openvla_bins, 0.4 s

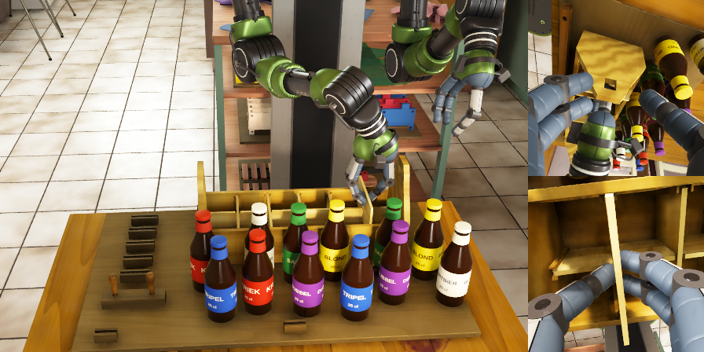R 213 41 1350, -8 89 45, -100 -5 -8, 0, tips 0 -7 145, 12 9 146, -12 9 146. L 369 -106 1293, -30 86 41, 27 49 -83, 38, tips 0 28 145, 12 -27 146, -12 -27 146. Base. Camera 1599, 0 -86 -51

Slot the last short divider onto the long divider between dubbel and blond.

128 132 130 128 128 128 0 128 128 128 128 128 128 128 128 128 128 128 128 128 128 128 78 128 128 128 128 128 128 128 128 128 128 128 128
